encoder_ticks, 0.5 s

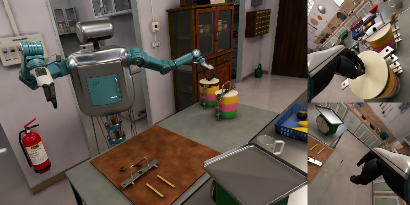R joints 93 17 -49 61 57 -89 13, 638 -141 464, 0 0 -100, 94 34 0, 24, tips 15 20 124, 15 74 126, 6 44 74. L joints -44 41 104 61 66 -77 -40, -46 804 226, 3 2 -100, -66 -75 -4, 8, tips 15 -34 124, 23 -56 125, 6 -58 125. Torso joints 396. Base. Camera 1409 136 714, -92 13 -38, 18 98 -11
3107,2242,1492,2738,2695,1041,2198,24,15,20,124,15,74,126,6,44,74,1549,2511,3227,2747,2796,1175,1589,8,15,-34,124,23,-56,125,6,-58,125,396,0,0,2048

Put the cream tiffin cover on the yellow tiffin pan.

3107,2242,1492,2737,2695,1041,2198,24,15,20,124,15,74,126,6,44,74,1540,2533,3232,2690,2823,1160,1518,0,18,-58,114,21,-45,120,5,-46,118,396,0,0,2048
